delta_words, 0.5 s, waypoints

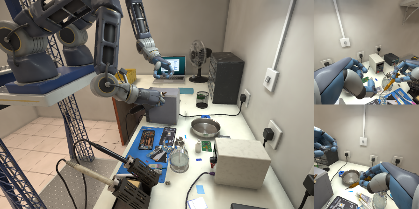R -15 256 536, 27 69 67, 95 -9 -30, 0, tips 14 36 103, 20 46 105, 3 48 105, -9 32 49. L 13 198 638, -14 71 -69, -98 0 20, 14, tips 14 -21 91, 14 -58 92, 5 -36 62, -9 -34 55. Camera 516, -3 45 89, 100 6 0

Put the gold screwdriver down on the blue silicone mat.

R right 1t498512495i498493497m501490495r500500500 L left 5 down 20 near 20 open 1t500500500i501500500m500500500r500500499
